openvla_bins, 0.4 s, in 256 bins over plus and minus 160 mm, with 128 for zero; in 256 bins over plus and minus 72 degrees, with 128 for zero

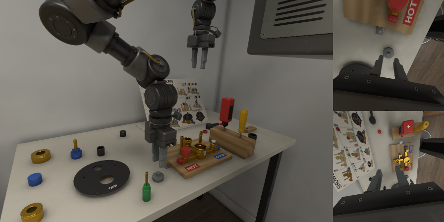R 136 -194 761, -4 96 29, 64 25 -73, 37. L -24 158 571, -4 96 29, 57 26 -78, 29. Base. Camera 386, 4 -96 -29

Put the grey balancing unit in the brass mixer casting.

128 128 128 128 128 128 86 127 134 129 128 128 128 68 128 128 128
